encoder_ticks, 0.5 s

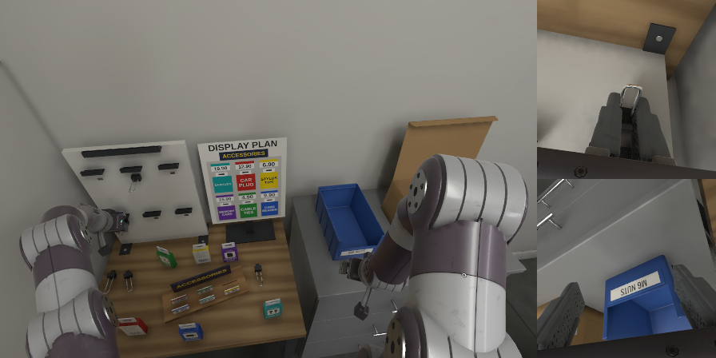R joints 24 1 44 130 -1 -23 0, 339 -313 975, 43 -19 -88, 40 92 0, 94. L joints 26 83 -14 63 -147 -25 126, 661 423 889, 49 -1 -87, 2 100 0, 16. Torso joints 771. Base. Camera 26 -12 1653, 73 -10 -68, -14 -99 0
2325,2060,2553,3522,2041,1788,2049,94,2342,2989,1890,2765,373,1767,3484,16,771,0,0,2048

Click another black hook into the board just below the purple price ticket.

2325,2060,2553,3522,2039,1788,2049,94,2343,2988,1891,2769,376,1768,3480,36,771,-1,0,2049
